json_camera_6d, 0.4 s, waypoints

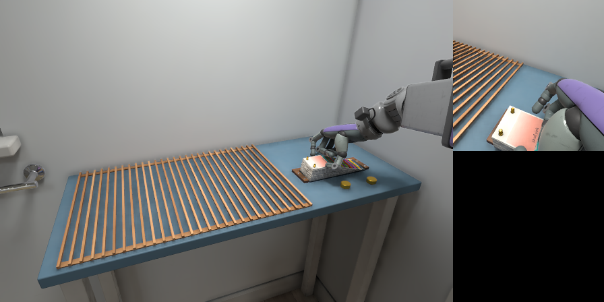R 239 31 723, -43 87 25, -36 -42 84, 27, tips 17 15 107, 17 79 105, 7 34 83, -8 30 75, -18 31 68. Base. Camera 396, -1 -89 -45
{"arm": {"position": [0.239, 0.031, 0.723], "rotation": [-0.832, -0.267, -0.487, -0.355, -0.419, 0.836], "gripper": 0.027, "thumb": [0.017, 0.015, 0.107], "index": [0.017, 0.079, 0.105], "middle": [0.007, 0.034, 0.083], "ring": [-0.008, 0.030, 0.075], "little": [-0.018, 0.031, 0.068]}, "base": [0.000, 0.000, 0.000]}

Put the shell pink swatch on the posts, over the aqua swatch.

{"arm": {"position": [0.239, 0.029, 0.722], "rotation": [-0.831, -0.266, -0.488, -0.355, -0.421, 0.834], "gripper": 0.036, "thumb": [0.013, 0.008, 0.111], "index": [0.016, 0.083, 0.110], "middle": [0.006, 0.036, 0.087], "ring": [-0.009, 0.032, 0.078], "little": [-0.018, 0.032, 0.070]}, "base": [0.000, 0.000, 0.000]}
